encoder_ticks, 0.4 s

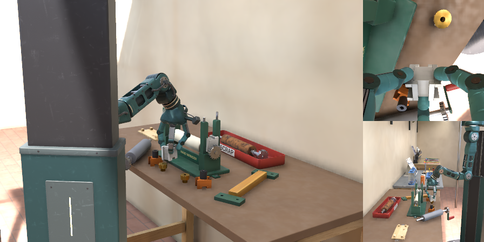R joints 33 -2 113 -14 -75 -152, 360 -197 102, 5 7 -100, -50 87 4, 40, tips 0 -25 152, 22 13 152, -29 17 156. Torso joints 782. Base. Camera -1183 -337 574, 97 7 -24, 7 -100 1
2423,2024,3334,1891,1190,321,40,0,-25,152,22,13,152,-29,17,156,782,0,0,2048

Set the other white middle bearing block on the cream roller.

2323,2165,3353,1794,984,430,25,0,-22,151,21,12,152,-19,10,154,782,0,0,2048
